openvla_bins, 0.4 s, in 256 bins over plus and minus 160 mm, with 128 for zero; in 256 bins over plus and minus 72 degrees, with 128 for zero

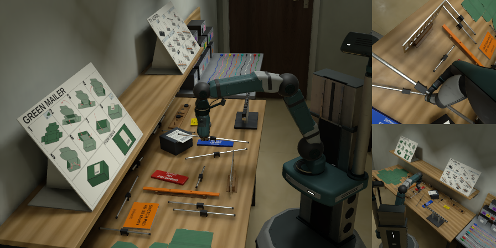R 95 59 1847, 18 45 88, -20 89 -41, 0, tips 15 37 124, 16 55 126, 6 45 63. Base. Camera 1025, -7 -89 -45

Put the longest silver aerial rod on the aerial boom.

158 97 152 130 177 152 0 128 128 128 128 128 128 128 128 128 128 128 128
